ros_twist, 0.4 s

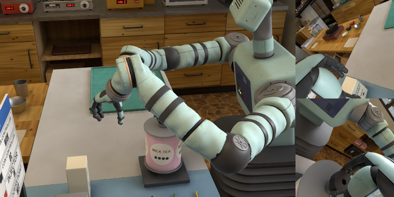R 411 145 221, -1 1 -100, -92 39 1, 40, tips 13 12 105, 18 65 106, 3 65 105. L 570 254 281, -8 -15 -99, -87 50 0, 50, tips 13 -8 105, 18 -71 106, 4 -70 106. Base. Camera 501 1094 776, -4 -89 -46, -100 5 -1

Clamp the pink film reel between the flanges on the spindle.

right_twist: {linear: {x: 0.001, y: -0.001, z: 0.001}, angular: {x: 0.00, y: 0.01, z: 0.10}}
right_gripper: {position: 0.021}
right_thumb: {thumb_x: 0.007, thumb_y: 0.086, thumb_z: -0.031}
right_index: {index_x: -0.003, index_y: -0.056, index_z: -0.016}
right_middle: {middle_x: 0.002, middle_y: -0.028, middle_z: -0.008}
left_twist: {linear: {x: 0.000, y: 0.000, z: 0.000}, angular: {x: 0.00, y: 0.00, z: 0.00}}
left_gripper: {position: 0.050}
left_thumb: {thumb_x: 0.000, thumb_y: 0.000, thumb_z: 0.000}
left_index: {index_x: 0.000, index_y: 0.000, index_z: 0.000}
left_middle: {middle_x: 0.000, middle_y: 0.000, middle_z: 0.000}
cmd_vel: {linear: {x: 0.000, y: 0.000}, angular: {z: 0.000}}
